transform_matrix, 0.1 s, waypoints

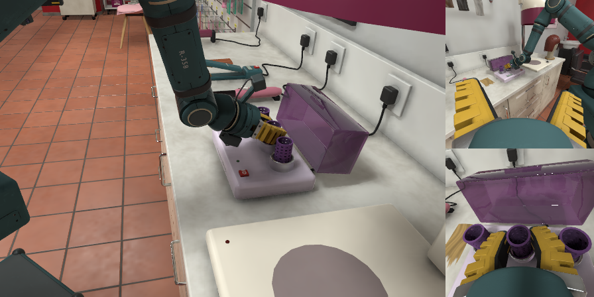R 579 -467 948, 74 -48 -47, -54 -84 0, 32. L 460 98 1142, 2 -100 -7, -98 -1 -18, 87. Camera -20 -707 1304, 72 43 -54, 53 -85 3
right matrix: 0.392 -0.540 0.745 0.579 -0.253 -0.841 -0.477 -0.467 0.885 -0.002 -0.467 0.948; gripper: 0.032
left matrix: -0.175 -0.984 0.021 0.460 -0.072 -0.009 -0.997 0.098 0.982 -0.176 -0.070 1.142; gripper: 0.087

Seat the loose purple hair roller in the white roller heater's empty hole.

right matrix: 0.396 -0.539 0.743 0.579 -0.250 -0.842 -0.478 -0.467 0.884 0.003 -0.468 0.948; gripper: 0.039
